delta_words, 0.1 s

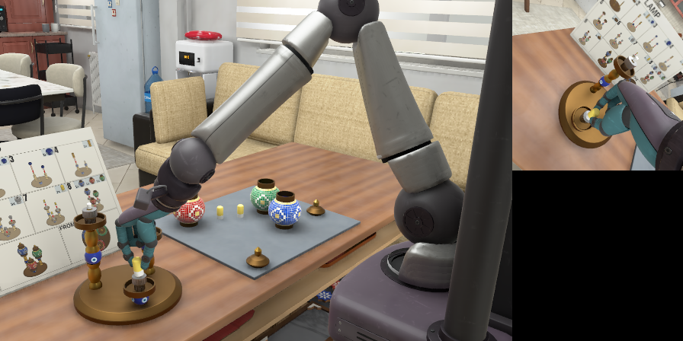R -204 463 851, 1 100 0, -90 1 43, 1, tips 14 35 124, 16 60 125, 6 44 68, -9 40 60, -21 40 54. Base. Camera 566, 1 31 95, 100 -2 0

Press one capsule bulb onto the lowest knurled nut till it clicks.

R down 8 tipaway 0 close 1t504522491i503480492m500500497r500501497l500501498 B500500500
